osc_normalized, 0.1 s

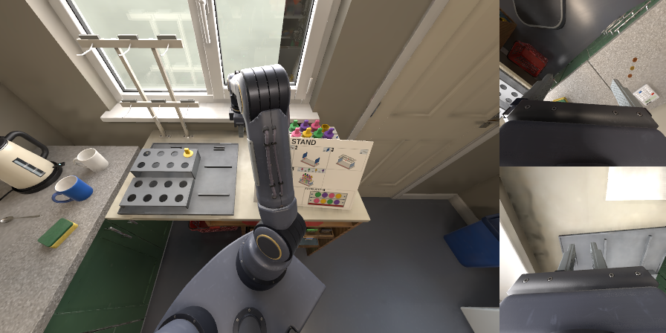R 473 -441 174, 0 0 -100, -71 71 0, 28. L 343 464 321, 0 0 -100, 0 100 0, 110. Base. Head -45 53. Camera 25 -52 689, 43 -43 -80, -70 -71 0

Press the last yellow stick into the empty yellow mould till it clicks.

[0.083, 0.121, -0.008, 0.000, 0.000, 0.000, 0.49, 0.000, 0.003, -0.001, 0.000, 0.000, 0.000, -1.00, 0.000, 0.000, 0.000, 0.000, 0.000]
